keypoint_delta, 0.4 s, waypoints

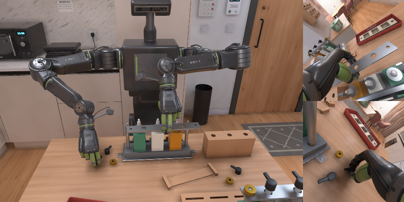R -229 646 690, 0 100 1, 29 1 -96, 15, tips 15 30 124, 24 59 125, 6 59 125, -10 43 56, -22 41 51. L 51 477 695, -1 100 -1, -11 1 99, 33, tips 15 -24 124, 24 -72 125, 6 -72 125, -10 -42 56, -22 -42 51. Base. Camera 664, 0 47 88, 100 0 0

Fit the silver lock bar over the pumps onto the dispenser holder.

R500501500503500487495500514t501519494i499492497m499491496r500500500l500500500 L480487537503499486496499514t502479494i499509498m500511497r500500500l500500500 B500500500
